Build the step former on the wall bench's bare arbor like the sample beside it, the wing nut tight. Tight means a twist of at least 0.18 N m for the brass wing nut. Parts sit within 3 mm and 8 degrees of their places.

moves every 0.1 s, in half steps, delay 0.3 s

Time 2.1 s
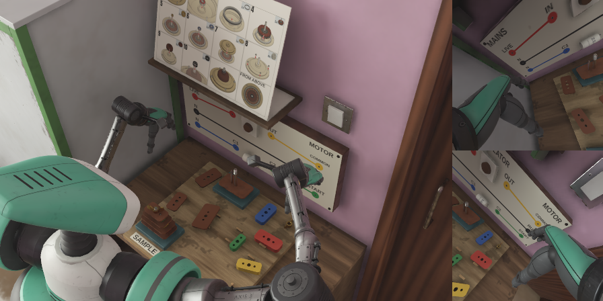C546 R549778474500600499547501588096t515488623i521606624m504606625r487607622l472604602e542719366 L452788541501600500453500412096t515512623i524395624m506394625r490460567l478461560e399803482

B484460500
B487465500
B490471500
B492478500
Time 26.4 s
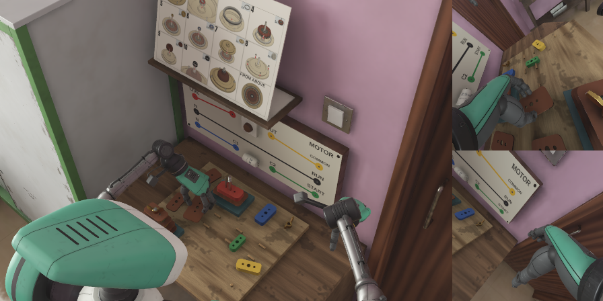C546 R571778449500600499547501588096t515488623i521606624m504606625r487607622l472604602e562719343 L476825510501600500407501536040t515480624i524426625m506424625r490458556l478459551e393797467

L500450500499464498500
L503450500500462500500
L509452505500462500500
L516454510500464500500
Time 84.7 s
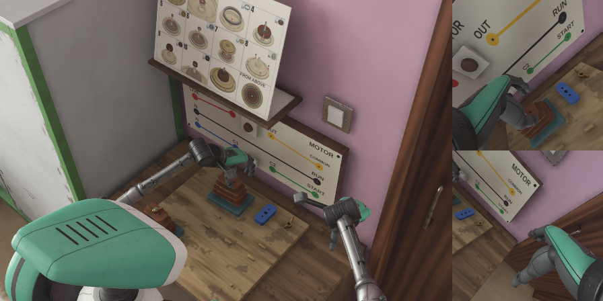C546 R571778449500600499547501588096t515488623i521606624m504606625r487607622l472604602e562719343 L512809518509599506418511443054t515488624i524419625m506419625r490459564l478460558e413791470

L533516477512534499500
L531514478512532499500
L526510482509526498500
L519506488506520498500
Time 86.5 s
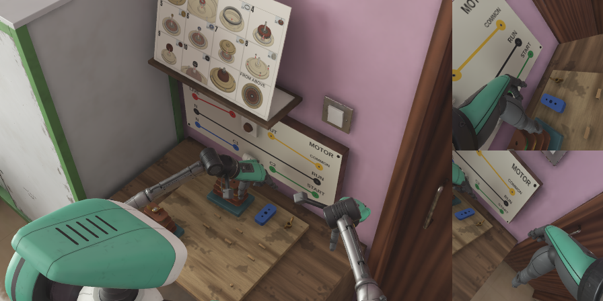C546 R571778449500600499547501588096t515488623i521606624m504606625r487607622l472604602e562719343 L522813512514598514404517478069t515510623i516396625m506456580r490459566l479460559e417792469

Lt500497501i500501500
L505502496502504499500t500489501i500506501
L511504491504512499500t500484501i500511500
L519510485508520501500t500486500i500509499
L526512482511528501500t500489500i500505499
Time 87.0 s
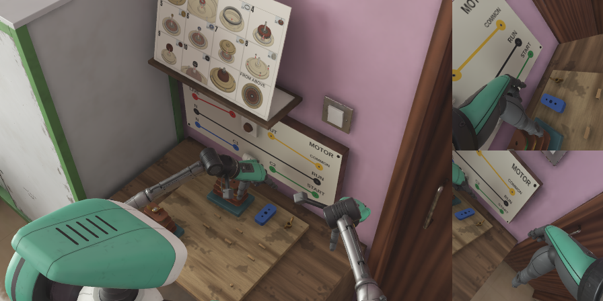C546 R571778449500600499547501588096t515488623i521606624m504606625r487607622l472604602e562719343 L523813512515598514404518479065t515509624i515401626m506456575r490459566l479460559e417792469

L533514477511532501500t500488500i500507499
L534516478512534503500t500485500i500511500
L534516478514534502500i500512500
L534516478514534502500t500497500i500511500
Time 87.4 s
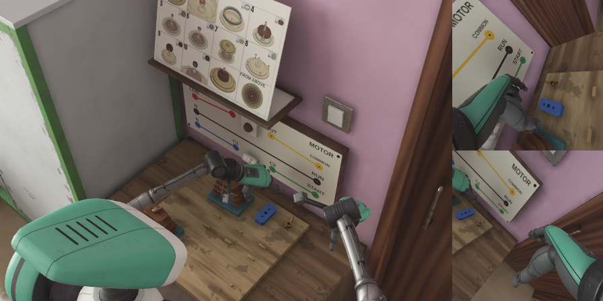C546 R571778449500600499547501588096t515488623i521606624m504606625r487607622l472604602e562719343 L528816508517597518402518498043t515491624i515411625m506456575r490459566l479460559e421791469

L533516477514534502500t500499500i500505500
L533516477514534505500t500499500i500504500
L533518477514534505500i500502500
L533520477515532503500t500496499i500506499m500500499
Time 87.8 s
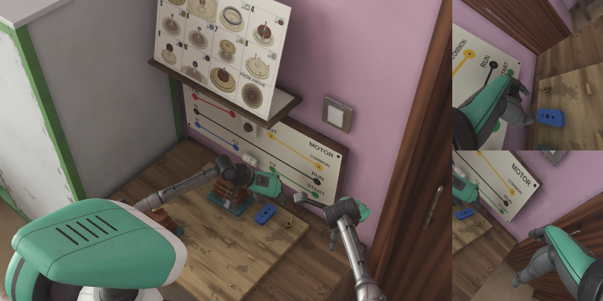C546 R571778449500600499547501588096t515488623i521606624m504606625r487607622l472604602e562719343 L536819504520595524404515524027t515482624i515425625m506456574r490459566l479460559e427789467

L530522479515532503500t501485497i502517496m500500497r500500497l500500498
L526524482515532506500t500496500i500504500m500500499r500501500l500501500
L520526484514526505500t499503501i499495501m500500501e532476493
L513524490510518503500r500500502e520482497
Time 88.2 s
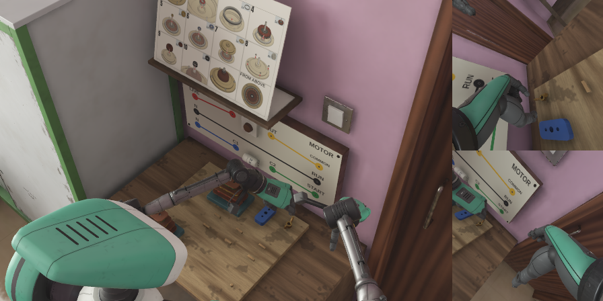C546 R571778449500600499547501588096t515488623i521606624m504606625r487607622l472604602e562719343 L543824499524593529413508548017t516477623i516432624m506456573r490459565l479460559e435786465

L505518496506510501500l500500501e512490499
L502508499t500502500e506498498
L500500500500502500500e503500500
hold
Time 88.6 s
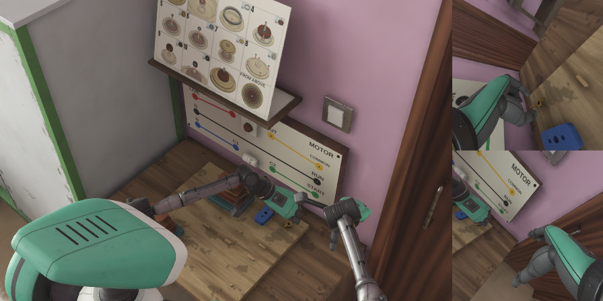C546 R571778449500600499547501588096t515488623i521606624m504606625r487607622l472604602e562719343 L546829497526591532421502561022t515479624i515427625m506456574r490460566l479461560e441782463

Lt500499500
L500502500t500495500i500505500
L498510501
L498520501t500495500e504496499
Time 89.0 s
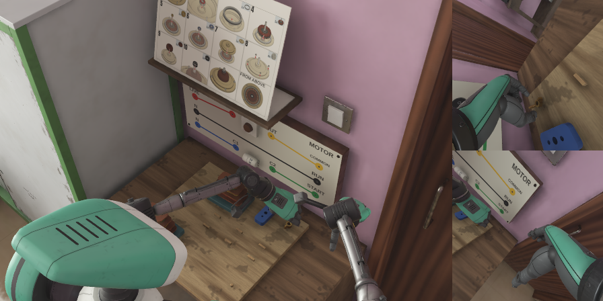C546 R571778449500600499547501588096t515488623i521606624m504606625r487607622l472604602e562719343 L546829497526591531421501561022t515479624i515427625m506456574r490460566l478461560e441782463

L498526501t500496500i500505500e504496499
L498524501501500502500t500496500i500505500e506498498
L500520500t500496500i500505500e506500498
L500512500t500496500i500505500e503498500
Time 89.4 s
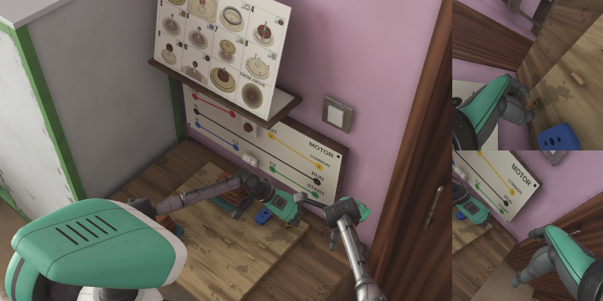C546 R571778449500600499547501588096t515488623i521606624m504606625r487607622l472604602e562719343 L546833497526591531421502561014t515474624i515432625m506456574r490460566l478461560e441782463

Lt500496500i500505500
Lt500496500i501505500
Lt500499499i500503499
Lt500495498i501506498m500500499r500500498l501499499
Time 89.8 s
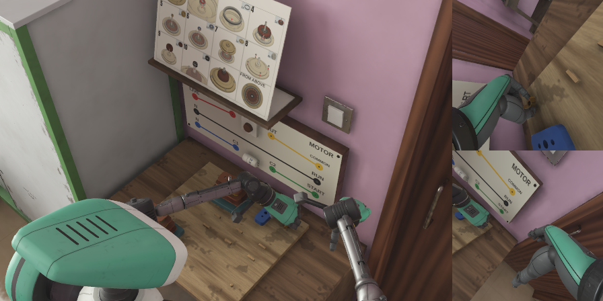C546 R571778449500600499547501588096t515488623i521606624m504606625r487607622l472604602e562719343 L546836497526591532421501561007t515469625i515437626m506456574r490460566l478461560e442781463

Lt501490497i502510496m500500497r500500497l501500497
hold
Lm500500497r500500497l501500497
L500496500m500500497r500500497l501500497
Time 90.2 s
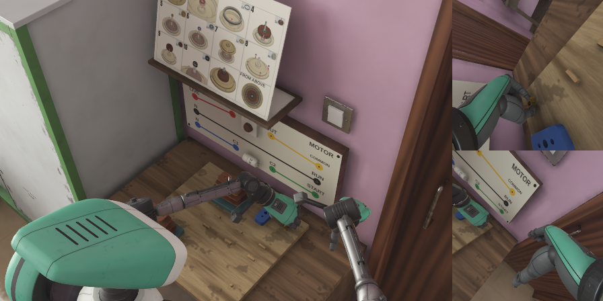C546 R571778449500600499547501588096t515488623i521606624m504606625r487607622l472604602e562719343 L546836497526591532421501561006t515469624i515439625m506456573r490460565l479461559e442781463

L500486500i501508498m500500497
L498468501500498500500m500500497r500500497l500500498
L492450503500496500500t502494498i500505499m500500497l500500498
L477436513500492500500t502497499i500503499m500500497r500499498l500499499e460484534
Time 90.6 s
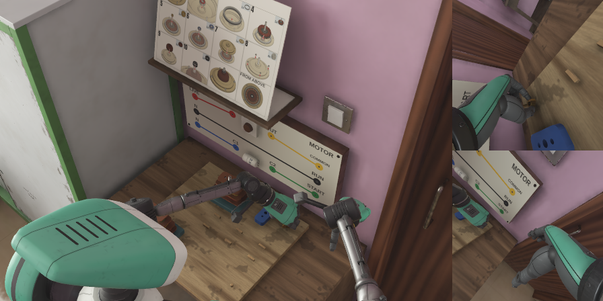C546 R571778449500600499547501588096t515488623i521606624m504606625r487607622l472604602e562719343 L546834497525591532421501561005t514468624i516440625m507456569r490460561l479461555e442781463

L459426525500486500500e443482544
L442426536497482500500t501496499m499500500r500498500l500499500e431484544
L430434540497482500500t500495499m500500501e428490538
L425436544500482500500t500494499i500505499e431494529
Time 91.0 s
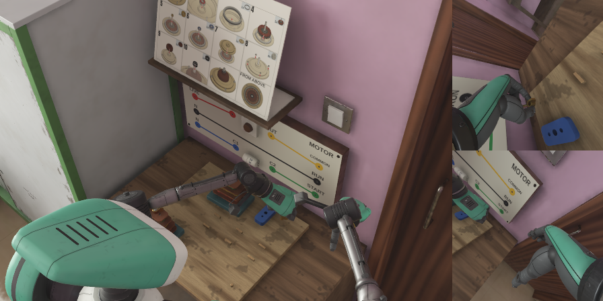C546 R571778449499600499547501588096t515488623i521606624m504606625r487607622l472604602e562719343 L541822500523591534417500556007t516469624i516439625m507456566r490459559l479460553e434778469

L425440544500482500500t501493499i501506499m500500499r500500499e434492523
L423444548500482500500t501492498i501507498l500499499e433488522
L419452549500482500500t501492498i501508498m500499498r499499498
L415468551500482500500t501491497i501509497m500499498r499499498l500499498
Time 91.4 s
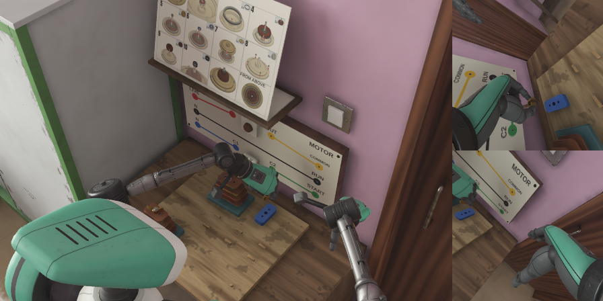C546 R571778449499600499547501588096t515488623i521606624m504606625r487607622l472604602e562719343 L524807510519591536410501543006t515468624i515439625m506456566r490458559l479460553e419777476

L414484552500482500500m500499498
L428504544498484501500t501490497i501510497r500499498
L451520528500490500500t501493499i501506499
L475522514500494500500t501494499i501505499m500500501r500500501l500500501
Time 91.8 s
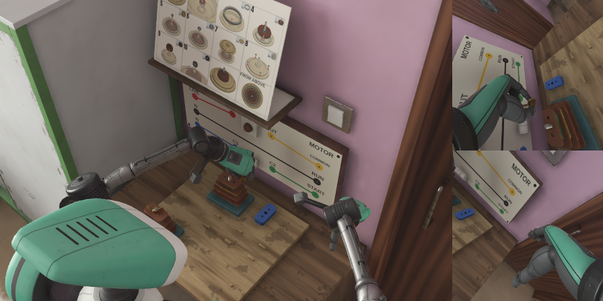C546 R571778449499600499547501588096t515488623i521606624m504606625r487607622l472604602e562719343 L508802520515591538405502532006t515468624i516440625m506455564r490457557l478458552e404776479

L492512506501498502500t501496499i501504499m500501502r500501502l501501502
L500502500m500501503r500501503
Li500504499m500501503r500501502l501501502
hold
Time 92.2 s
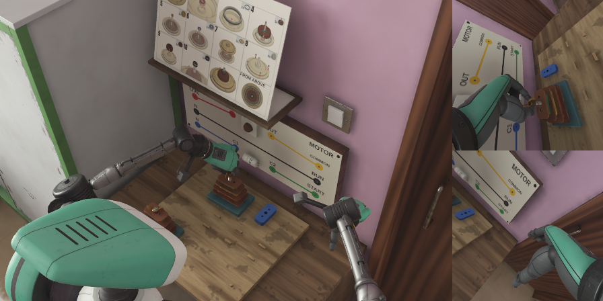C546 R571778449500600499547501588096t515488623i521606624m504606625r487607622l472604602e562719343 L501805524512591539404501527006t515468624i516439626m506455564r490457557l478459552e399777479

L500500500499500498500
L500502503498500494500
L500504503498500491500
L498504501498500491500
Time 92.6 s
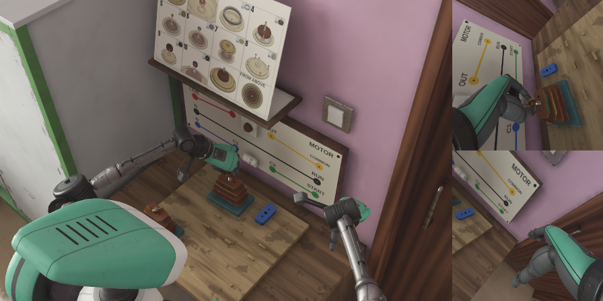C546 R571778449500600499547501588096t515488623i521606624m504606625r487607622l472604602e562719343 L501805524512591539404501528006t515469624i515439626m507456567r490458559l479460554e399777479

L500504500498500494500
L500508500
L500510500
L500510500
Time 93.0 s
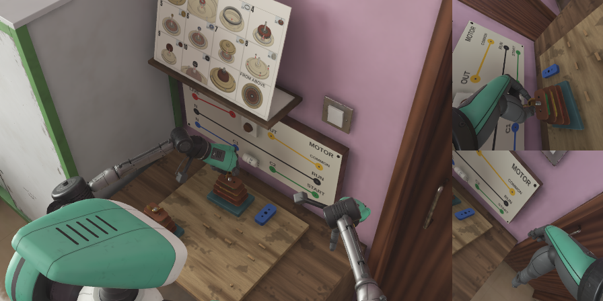C546 R571778449500600499547501588096t515488623i521606624m504606625r487607622l472604602e562719343 L501806524518591537404507527006t515469624i515439626m507456567r490458559l479460554e397779478

L500508500
hold
hold
hold
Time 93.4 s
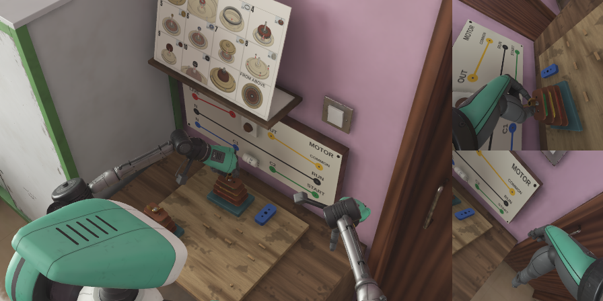C546 R571778449500600499547501588096t515488623i521606624m504606625r487607622l472604602e562719343 L501808524518591537404507527006t516469624i515439626m507456567r490458559l479460554e397780478

L500504500
L500510500
hold
hold
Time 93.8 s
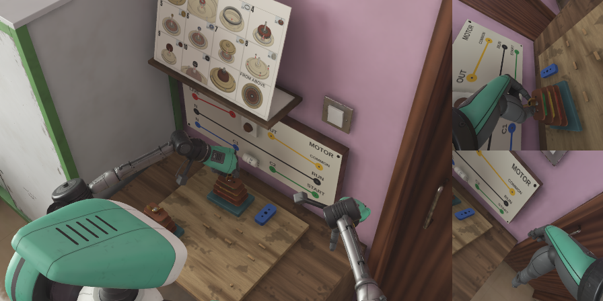C546 R571778449500600499547501588096t515488623i521606624m504606625r487607622l472604602e562719343 L501809524518591537404507527006t516469624i515439626m507456567r490458559l479460554e397780477

Lt500495499i501505498r500500501
hold
Lt500497499i500503499
Lt500499500i500501500r500500499
Lt500501500i500499501
Lt500501500i500499500
Lt501502500i500498500
Lt500503500i499497500
Lt500506500i499493500m500500501r500500501l500500501
Lt500511500i500488500m500500502r500501503l500501502
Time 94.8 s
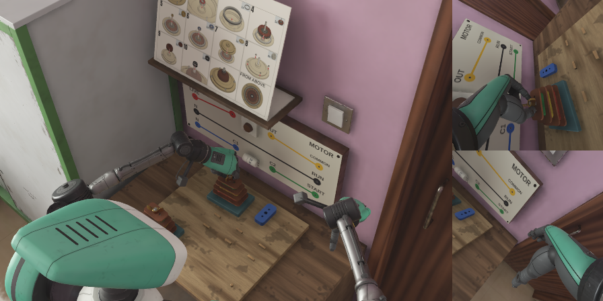C546 R571778449500600499547501588096t515488623i521606624m504606625r487607622l472604602e562719343 L501810524518591537404507527008t515470624i516438626m507456567r490458559l479460554e397780477

Lt500515500i500485500m500499503r500501505l500502503
Li500488500m500499503
Lm500500505r500501503l500500502
Lr500500502l501500502
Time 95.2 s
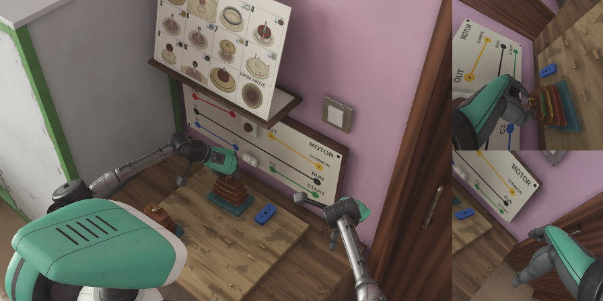C546 R571778449500600499547501588096t515488623i521606624m504606625r487607622l472604602e562719343 L501810524518591537404507527025t515481624i515426626m507456569r490459562l478461556e397780477

hold
Lr500500501
Ll500499501
L497496500
L497492500
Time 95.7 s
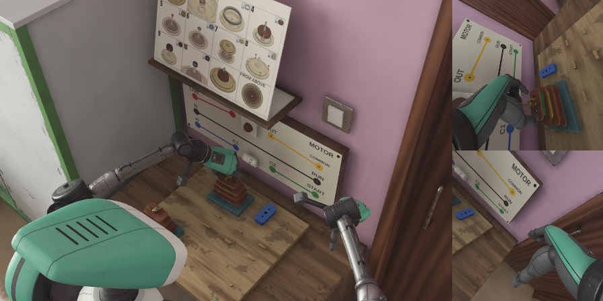C546 R571778449500600499547501588096t515488623i521606624m504606625r487607622l472604602e562719343 L501810524518591537404507527035t515488624i515419626m507456574r490460566l479461559e397780477

L492482503494500502500
L486474508487500505500
L480480513481500508500
L475492514476500511500
L473498514474500513500
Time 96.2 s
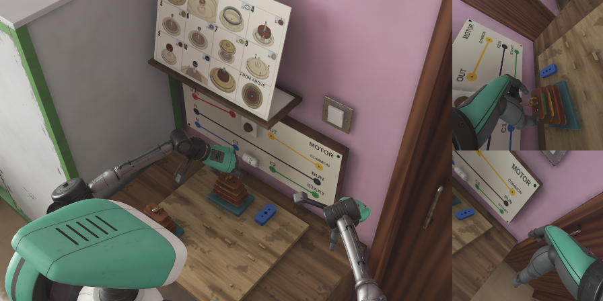C546 R571778449500600499547501588096t515488623i521606624m504606625r487607622l472604602e562719343 L500807525516593533404507527035t515488624i515419626m507456574r490460566l479461560e398778478

L471498515471500512500
L466500519468500515500
L465502520468500515500
L477508516479500509500
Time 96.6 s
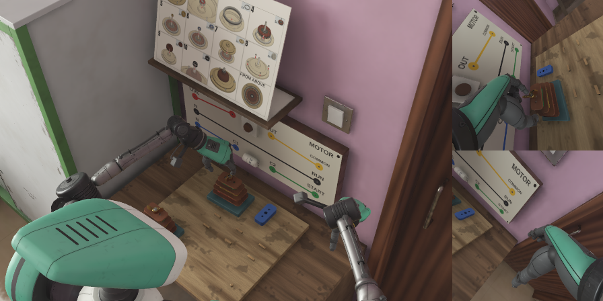C546 R571778449500600499547501588096t515488623i521606624m504606625r487607622l472604602e562719343 L493806528507599512404504527035t515488624i515419626m507456574r490460566l479461560e402775479

L493512513
L508510514
L522504516
L531500511
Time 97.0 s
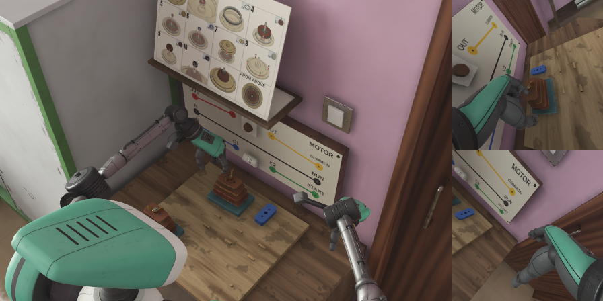C546 R571778449500600499547501588096t515488623i521606624m504606625r487607622l472604602e562719343 L489808531502600500404502526035t515488624i515419626m507456574r490460566l479461560e409771480

L534500504
L532500493
L528500483
L523500474i500497499
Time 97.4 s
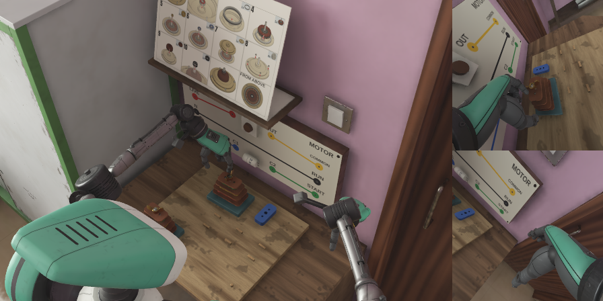C546 R571778449500600499547501588096t515488623i521606624m504606625r487607622l472604602e562719343 L495808532502600500404502526034t515488624i515421626m507456574r490460566l479461560e418768479

L514500469e477512503
L501500466i500497500
L490500465i500498500
L481500469
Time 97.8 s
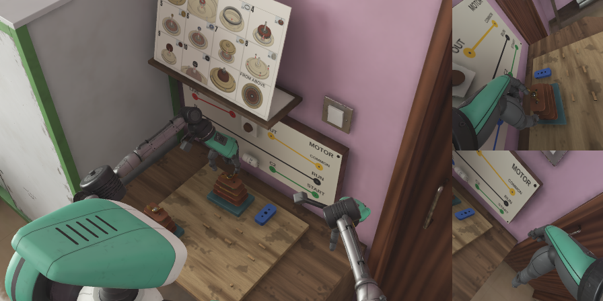C546 R571778449500600499547501588096t515488623i521606624m504606625r487607622l472604602e562719343 L499808527501600500404501526035t515488624i515419625m507456574r490460566l479461560e417769479

L474500477
L469500486
L465500497498500501500
L466500509i501503501
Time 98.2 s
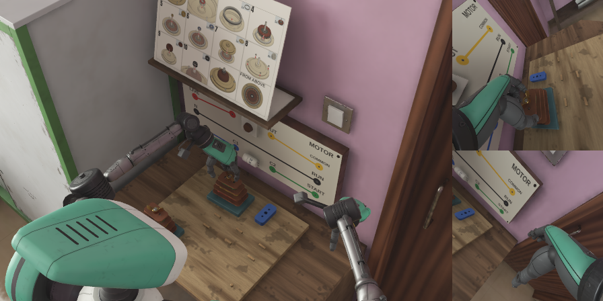C546 R571778449499600499547501588096t515488623i521606624m504606625r487607622l472604602e562719343 L495809521501600500403501526037t515488624i514416625m507456574r490460566l479461560e408773479

L469500519
L477500526i501505501
L486500531i501506500
L499500534
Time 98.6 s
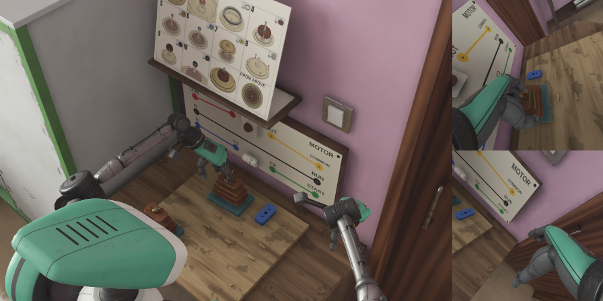C546 R571778449500600499547501588096t515488623i521606624m504606625r487607622l472604602e562719343 L489809524501600500403501526037t515488624i515415626m507456574r490460566l479461560e403774480

L509498534i500504499
L518498529
L524500522i499501500
L531500514i498499500
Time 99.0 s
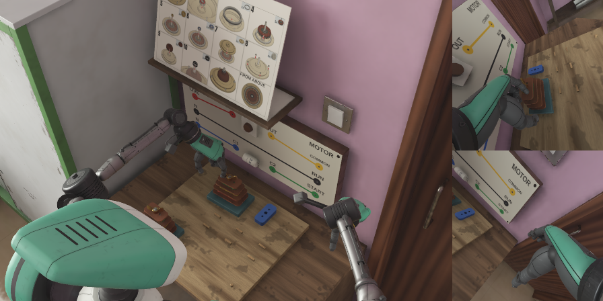C546 R571778449500600499547501588096t515488623i521606624m504606625r487607622l472604602e562719343 L489809530501600499404501526034t515488624i517421625m507456574r490460566l479461560e408771480

L534500504i498498500
L535502493i498497500
L530502484i499496500
L523502474i499495500
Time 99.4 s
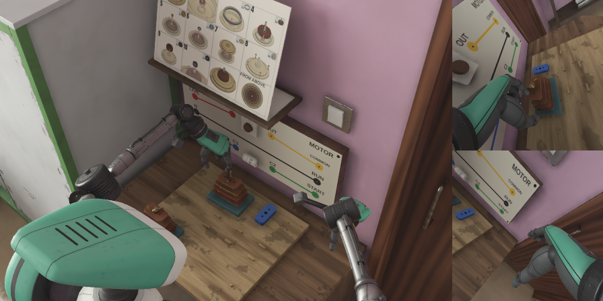C546 R571778449500600499547501588096t515488623i521606624m504606625r487607622l472604602e562719343 L494808532501600499404501526033t515488624i515423625m507456574r490460566l479461560e418767479

L513502467i500495500
L501500466
L490500465500498500500e455518505
L481498469500492500500e442518504
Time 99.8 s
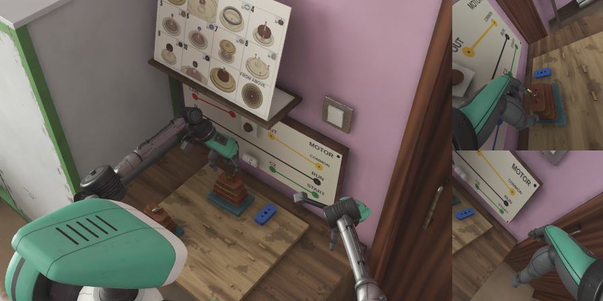C546 R571778449500600499547501588096t515488623i521606624m504606625r487607622l472604602e562719343 L499809528501600500403501526035t515488624i514419625m507456574r490460566l479461560e418770479

L473498473500484500500e436520502
L467500480499480498500i501501501e436518499
L463498488499480498500
L464500500500480500500
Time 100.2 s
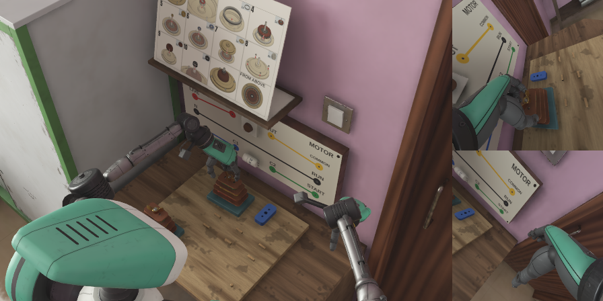C546 R571778449499600499547501588096t515488623i521606624m504606625r487607622l472604602e562719343 L495809521501600500402501518037t515488624i514416625m507456574r490460566l479461560e407774479

L470500511500480500500i501505500
L476500521500480500500i501506500
L485500527498480501500
L496500531498478501500i500505499
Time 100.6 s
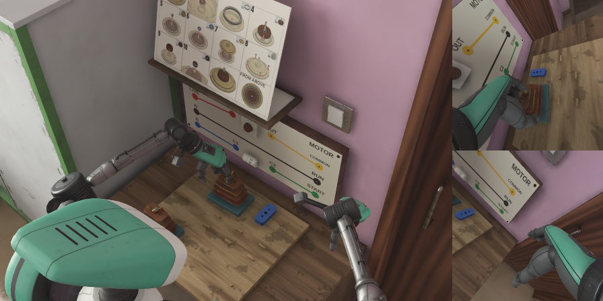C546 R571778449499600499547501588096t515488623i521606624m504606625r487607622l472604602e562719343 L488809521501600501400501503037t515488624i515415626m507456574r490460566l479461560e396776479

L509500528500478500500
L520500522502480499500
L525500516502480499500
L532502505500480500500i499498500
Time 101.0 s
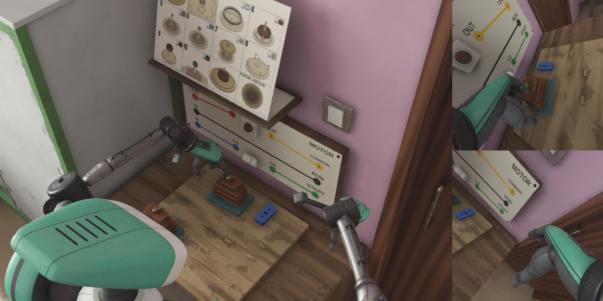C546 R571778449500600499547501588096t515488623i521606624m504606625r487607622l472604602e562719343 L488809526501600500401501490034t515488624i516422625m507456574r490460566l479461560e396775479

L536502497500478500500i499497500
L535502486500478500500i499496500
L533502477501480502500i499495500
L525500467501480502500i499495501
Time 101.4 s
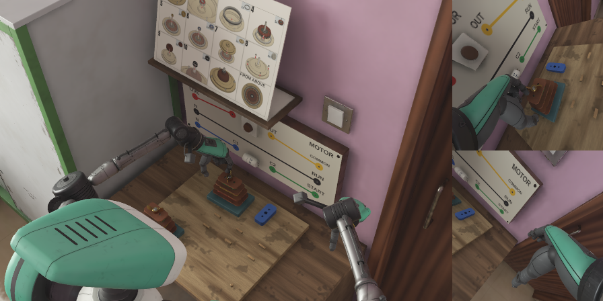C546 R571778449500600499547501588096t515488623i521606624m504606625r487607622l472604602e562719343 L494809528502600500403501475033t515488624i516423625m507456574r490460566l479461560e400775479

L518498461500480500500
L505498458500480500500
L494500459500480500500
L483500465500480500500i501501500e469500499
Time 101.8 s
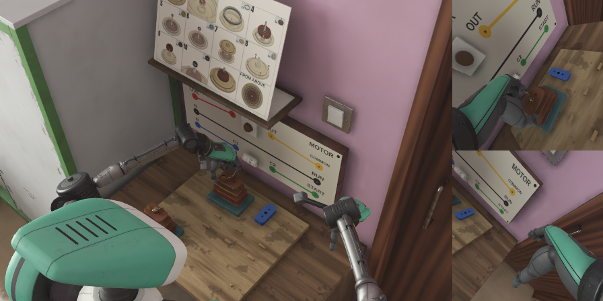C546 R571778449500600499547501588096t515488623i521606624m504606625r487607622l472604602e562719343 L500809521501600500409501459036t515488624i514417626m507456574r490460566l479461560e401776479

L477500470500480500500
L472500481498480501500i502503500
L470500491498480501500i502505500
L471500505500480500500
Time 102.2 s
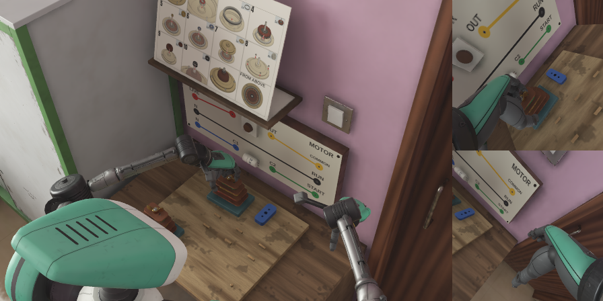C546 R571778449499600499547501588096t515488623i521606624m504606625r487607622l472604602e562719343 L496809514501600501416501446037t515488624i514415626m507456574r490460566l479461560e395776478

L474500515500478500500i500505499
L482498522500478500500i499505499
L491500525500480500500
L496500518500488500500
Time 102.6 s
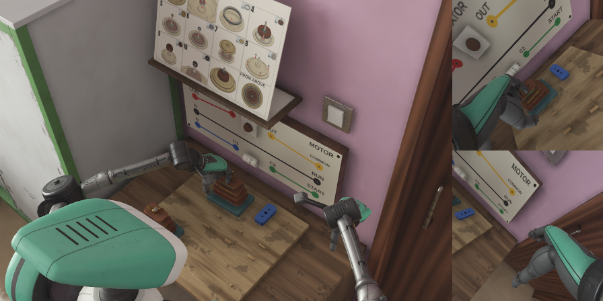C546 R571778449500600499547501588096t515488623i521606624m504606625r487607622l472604602e562719343 L491810516501600500425501433035t515488624i516419625m507456574r490460566l479461560e390777478

Li499499500
Li499498500
Li499497500
Li499496501
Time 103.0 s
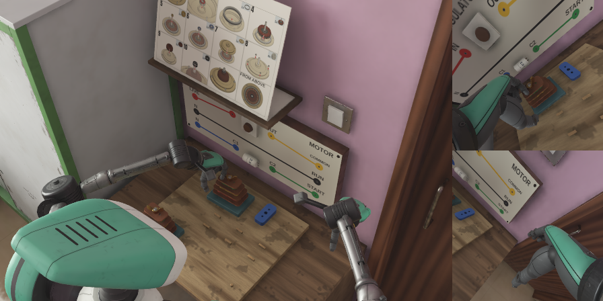C546 R571778449500600499547501588096t515488623i521606624m504606625r487607622l472604602e562719343 L490809518501600500430501428033t515488624i516423625m507456574r490460566l479461560e391777478

hold
Li499496500
Li499497500
L502500506
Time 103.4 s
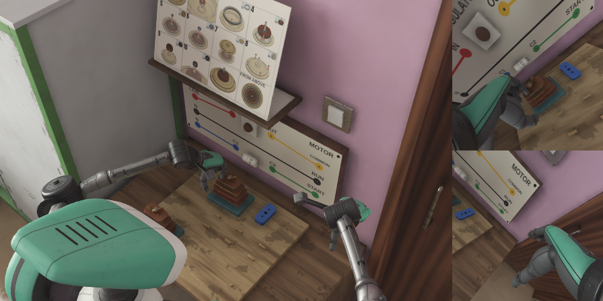C546 R571778449500600499547501588096t515488623i521606624m504606625r487607622l472604602e562719343 L490809518501600500430501428034t515488624i515420626m507456574r490460566l479461560e391777478

L505500519i499497500
L513500526500496500500
L521500524500488500500
L531500517500482500500
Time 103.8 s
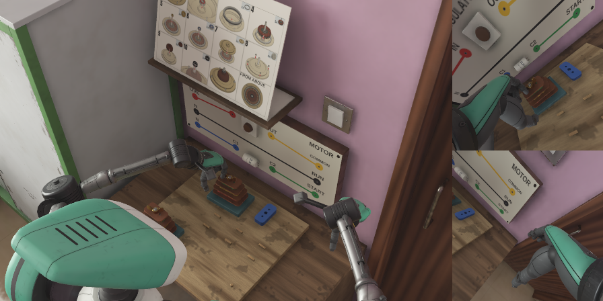C546 R571778449500600499547501588096t515488623i521606624m504606625r487607622l472604602e562719343 L490809520501600500430501428035t515488624i515419626m507456574r490460566l479461560e392777478

L538500506500480500500
L539500495500480500500
L536500484500480500500i501499500
L531500475500480500500
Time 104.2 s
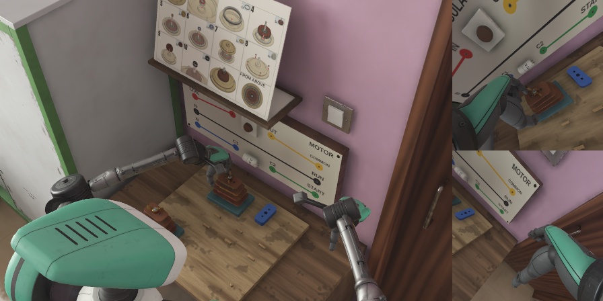C546 R571778449500600499547501588096t515488623i521606624m504606625r487607622l472604602e562719343 L496810524501600500439501421035t515488624i514418625m507456574r490460566l479461560e399777479

L525500467500482500500e527498499
L517498464500482500500
L506498462500480500500i502502500
L497500464500480500500
